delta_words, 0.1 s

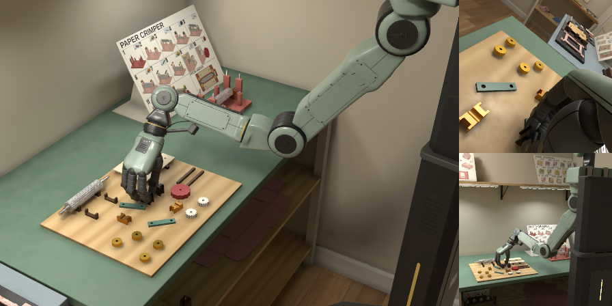R -196 1058 1391, 0 100 0, -51 0 -86, 14, tips 20 40 148, 27 73 150, 5 74 150, -16 68 145. Base. Camera 1099, 1 55 83, 100 -3 0

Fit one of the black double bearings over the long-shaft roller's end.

R right 1 up 14 away 2 tipaway 0 close 14t501509498i500493498m500496499r500500500 B500500500
